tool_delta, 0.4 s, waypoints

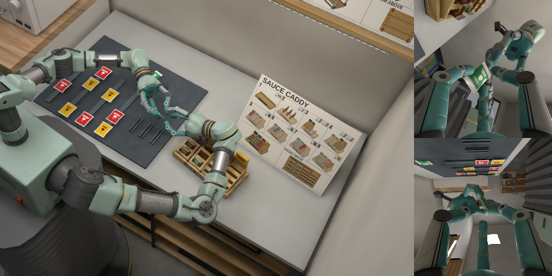R -13 1368 965, -83 31 46, -55 -51 -66, 29, tips 0 -23 147, 19 11 146, -19 11 146. L -52 1383 997, 43 16 -89, 83 -46 32, 38, tips 0 25 146, 24 -13 147, -24 -13 147. Base. Camera 1575, 7 84 54, 100 -9 0

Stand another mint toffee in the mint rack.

R504497532488492499496t500504500i498498500m502498500 L500500500500500500485t500500500i475503490m526503489 B500500500
